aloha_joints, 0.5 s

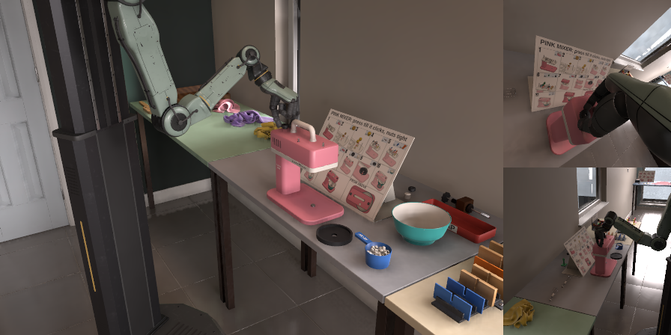R joints -69 8 114 -30 -97 44, 343 428 1070, 0 0 -100, 97 24 0, 11, tips 19 35 149, 21 77 150, 8 54 76, -14 51 68. Torso joints 833. Base. Camera 1038 -949 1549, -48 79 -39, 86 51 -3
[-1.196, 0.146, 1.989, -0.517, -1.701, 0.772, 0.10, 0.019, 0.035, 0.149, 0.021, 0.077, 0.150, 0.008, 0.054, 0.076, -0.014, 0.051, 0.068, 0.833, 0.000, 0.000, 0.000]

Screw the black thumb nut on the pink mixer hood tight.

[-0.984, 0.084, 2.068, -0.013, -1.507, 0.011, 0.13, 0.020, 0.033, 0.148, 0.021, 0.079, 0.150, 0.008, 0.053, 0.076, -0.014, 0.051, 0.067, 0.833, 0.000, 0.000, 0.000]
